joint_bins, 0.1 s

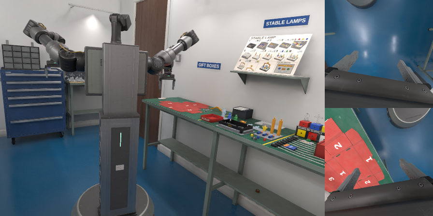R joints -19 127 4 125 -55 18 139, 373 -479 180, 0 0 -100, 0 100 0, 110. L joints 126 37 -130 86 -75 29 133, 567 385 227, 0 0 -100, 0 100 0, 110. Torso joints 686. Base. Camera -1263 196 418, 90 -36 -23, -35 -93 7

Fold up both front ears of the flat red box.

127 128 129 127 128 128 128 255 127 127 128 127 128 128 127 255 128 152 128 118
